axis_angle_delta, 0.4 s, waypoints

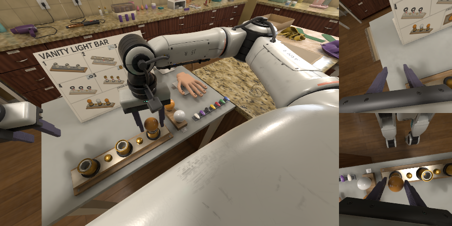R 372 -114 957, 0 0 -100, 27 96 0, 62. L 499 200 989, 34 6 -94, -18 -98 -13, 57. Base. Head -32 52. Camera 134 -40 1333, 53 -33 -78, -53 -85 0

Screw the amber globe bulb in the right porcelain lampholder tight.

right position: 0.0 0.0 0.0; rotation: 0.00 0.00 1.00 50.4
left position: 0.0 0.0 0.0
base: 0.0 0.0 0.0
